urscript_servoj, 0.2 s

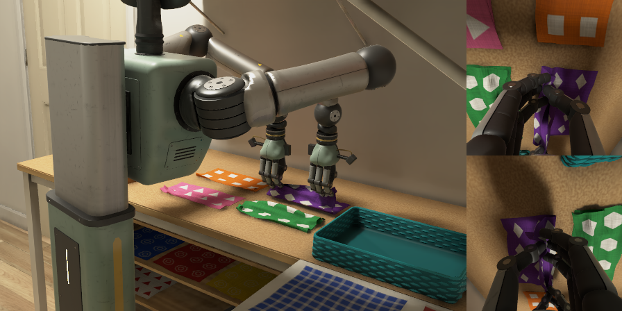R joints 107 29 -115 99 -69 8 -28, 558 -152 848, 7 1 -100, -99 -12 -7, 0, tips 0 -7 143, 23 2 144, 0 11 147, -23 2 144. L joints 107 9 -117 94 -65 11 1, 532 20 832, 7 2 -100, 99 11 8, 0, tips 0 7 144, 23 1 144, 0 -11 148, -23 2 144. Torso joints 647. Base. Camera -649 -1022 1373, 66 69 -28, 73 -69 3
servoj([1.8639, 0.5069, -2.0100, 1.7268, -1.2067, 0.1385, -0.4847]) # right
rq_move(255) # right
set_thumb([0.000, -0.007, 0.143]) # right
set_index([0.023, 0.002, 0.144]) # right
set_middle([0.000, 0.011, 0.147]) # right
set_ring([-0.023, 0.002, 0.144]) # right
servoj([1.8715, 0.1516, -2.0491, 1.6474, -1.1283, 0.1847, 0.0252]) # left
rq_move(255) # left
set_thumb([0.000, 0.007, 0.144]) # left
set_index([0.023, 0.001, 0.144]) # left
set_middle([0.000, -0.011, 0.148]) # left
set_ring([-0.023, 0.002, 0.144]) # left
set_torso([0.647])
set_base([0.000, 0.000, 0.0000])

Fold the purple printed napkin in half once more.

servoj([1.8544, 0.4963, -2.0135, 1.6915, -1.1883, 0.1228, -0.5150]) # right
set_thumb([0.000, 0.000, 0.139]) # right
set_index([0.023, 0.002, 0.143]) # right
set_middle([0.000, 0.002, 0.143]) # right
servoj([1.8688, 0.1496, -2.0563, 1.6234, -1.1205, 0.1687, 0.0163]) # left
set_thumb([0.000, -0.003, 0.140]) # left
set_index([0.023, 0.001, 0.143]) # left
set_middle([0.000, 0.001, 0.144]) # left
set_base([0.000, 0.000, 0.0002])
